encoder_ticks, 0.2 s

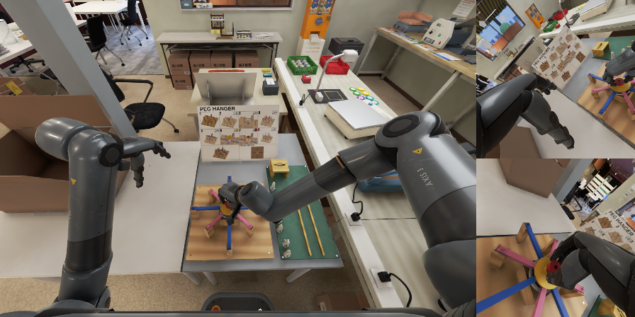R joints 81 39 -123 110 2 -38 109, 454 37 125, 3 3 -100, 77 64 5, 23, tips 16 26 123, 25 65 124, 6 67 124, -13 42 57. L joints 6 20 3 140 31 -106 2, 459 254 342, -1 1 -100, -94 34 1, 96, tips 17 13 122, 29 -106 123, 6 -107 125, -18 -107 121. Torso joints 749. Base. Head 0 49. Camera 128 0 759, 66 0 -75, 0 -100 0
2971,2493,650,3299,2068,1618,3287,23,16,26,123,25,65,124,6,67,124,-13,42,57,2112,2272,2086,3641,2395,841,2073,96,17,13,122,29,-106,123,6,-107,125,-18,-107,121,749,0,0,2048,2047,2601

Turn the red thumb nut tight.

2926,2415,709,3321,2219,1306,3438,9,19,38,121,25,60,123,6,60,122,-13,42,57,2112,2272,2087,3640,2396,842,2072,96,17,13,122,29,-106,123,6,-107,125,-18,-107,121,749,0,0,2048,2047,2601
